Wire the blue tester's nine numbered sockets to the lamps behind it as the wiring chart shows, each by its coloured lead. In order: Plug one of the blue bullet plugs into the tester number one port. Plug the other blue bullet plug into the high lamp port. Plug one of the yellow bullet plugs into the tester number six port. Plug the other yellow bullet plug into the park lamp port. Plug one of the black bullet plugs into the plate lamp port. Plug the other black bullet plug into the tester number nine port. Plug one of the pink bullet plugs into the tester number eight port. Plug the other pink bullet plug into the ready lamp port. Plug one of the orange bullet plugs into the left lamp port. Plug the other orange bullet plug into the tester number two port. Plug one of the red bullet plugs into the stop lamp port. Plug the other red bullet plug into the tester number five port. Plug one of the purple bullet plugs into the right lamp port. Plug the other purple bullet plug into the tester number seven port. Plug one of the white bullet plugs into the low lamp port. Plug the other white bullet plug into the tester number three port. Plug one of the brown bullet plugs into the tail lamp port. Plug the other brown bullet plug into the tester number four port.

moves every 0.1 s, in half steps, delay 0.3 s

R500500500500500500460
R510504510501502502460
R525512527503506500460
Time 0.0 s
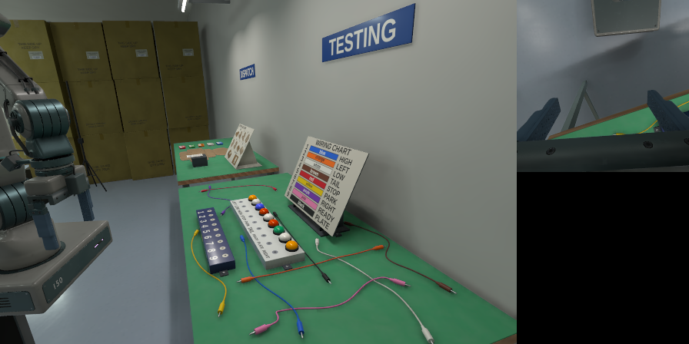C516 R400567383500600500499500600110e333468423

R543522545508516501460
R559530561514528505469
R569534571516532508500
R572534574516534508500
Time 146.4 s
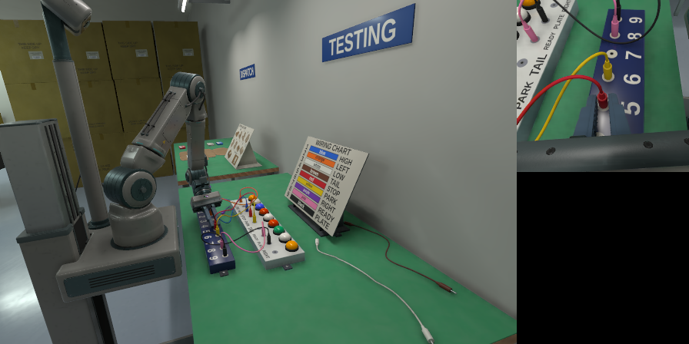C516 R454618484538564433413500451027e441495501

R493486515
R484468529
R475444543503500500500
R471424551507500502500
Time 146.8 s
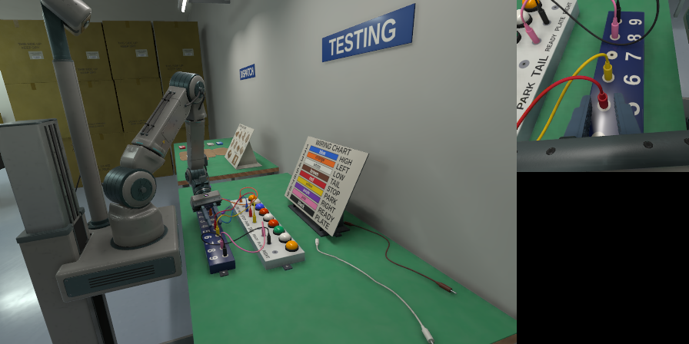C516 R453617485537564433413500451027e440495500

R471416556516500505500
R473420562526502508500
R477438577530504510500
R477458594533502511500
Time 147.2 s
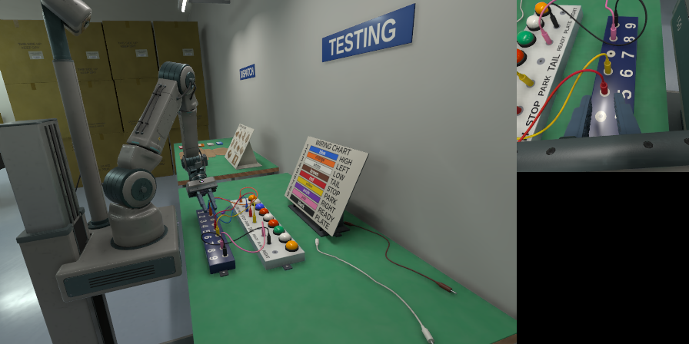C516 R448602496536569437413501451027e432484491

R478476605534502512500
R479486610534504512500
R483496612534504512500
R484500613534504512500
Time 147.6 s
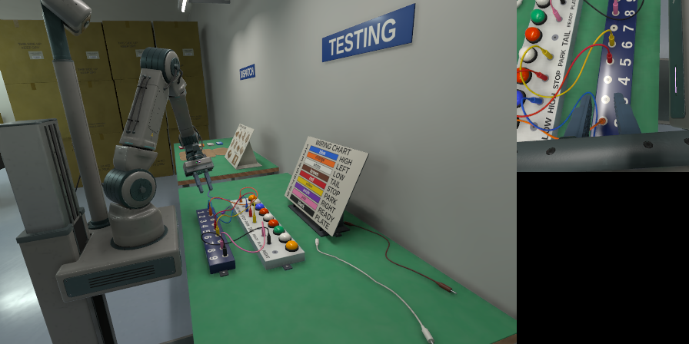C516 R442592515529585455412506453027e426478481

R482502615534504512500
R481502613534504512500
R481504613534502512500
R482502615534504512500
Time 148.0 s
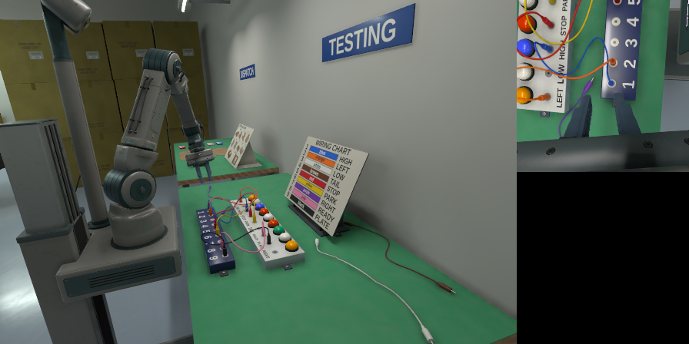C516 R438591542519596480409509459027e428480484

R482502615535504514500
R482502615535504514500
R482502615535504514500
R481504616533504515500
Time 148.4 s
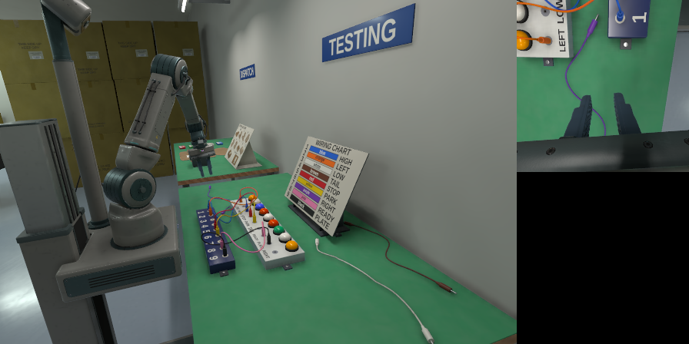C516 R435591564510599500408510463027e432484490

R480508614533504515500
R480516611533504515500
R482528607533502515500
R481542603533502515500
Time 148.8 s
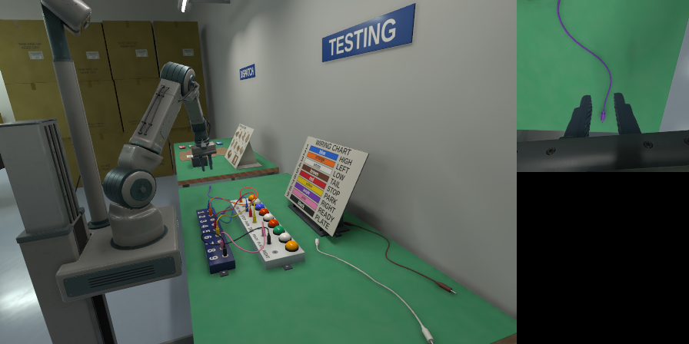C516 R431592588500597524406508468027e436491498

R483556595533504515500
R483566585531504515500
R485572568529502513500
R489572553525502511500
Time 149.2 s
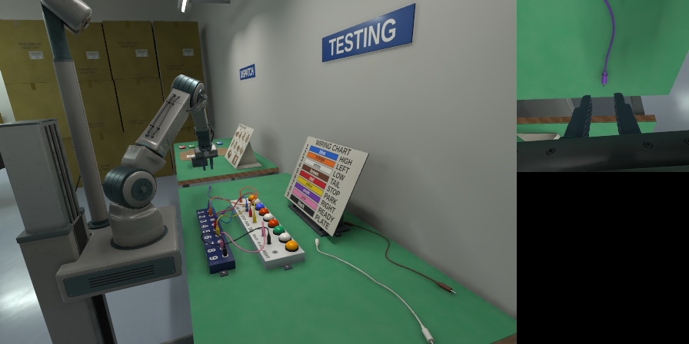C516 R426601613490587549404504472027e440502508

R492560536517502510500
R493544525509500506500
R497524512
hold
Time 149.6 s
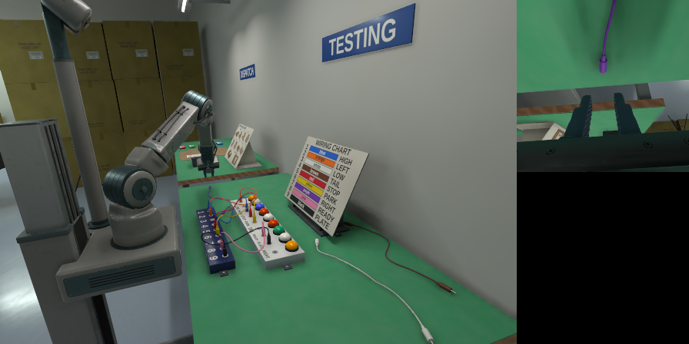C516 R424613623484578561403501474027e444515516

hold
hold
hold
R500516500500506500500
R498530501501510502500
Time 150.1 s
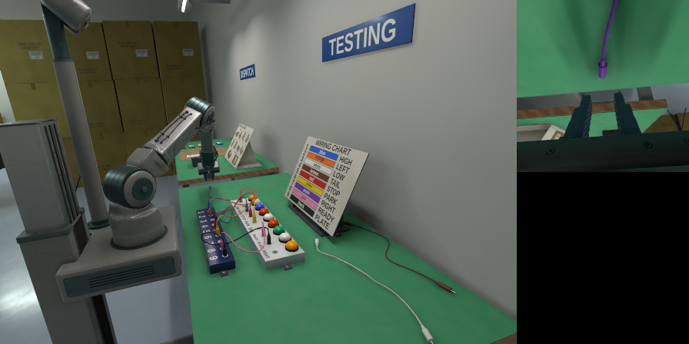C516 R424616624484577562403500474027e444518518

R496538501501512502500
R500536500501514502500
R497532500
R497528500
